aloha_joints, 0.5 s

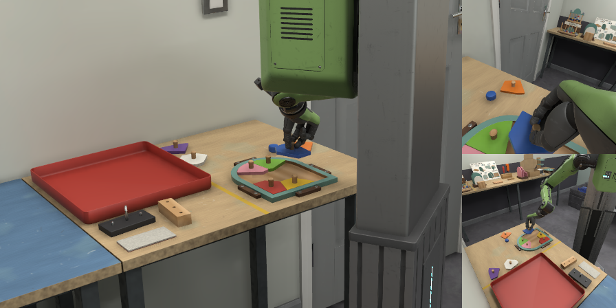R joints -30 47 123 -99 142, 281 -451 87, 34 -14 -93, -38 -92 0, 7, tips 15 35 124, 24 57 126, 6 56 126, -10 41 62. Torso joints 786. Base. Camera -421 1236 727, 43 -83 -34, -89 -45 -4
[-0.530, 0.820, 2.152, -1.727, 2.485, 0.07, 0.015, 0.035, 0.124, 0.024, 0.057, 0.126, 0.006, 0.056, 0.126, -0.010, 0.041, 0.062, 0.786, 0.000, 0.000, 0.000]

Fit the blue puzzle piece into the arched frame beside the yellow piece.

[-0.678, 0.778, 2.166, -1.633, 2.585, 0.00, 0.016, 0.039, 0.123, 0.023, 0.054, 0.124, 0.006, 0.055, 0.125, -0.010, 0.041, 0.062, 0.786, 0.000, 0.000, 0.000]
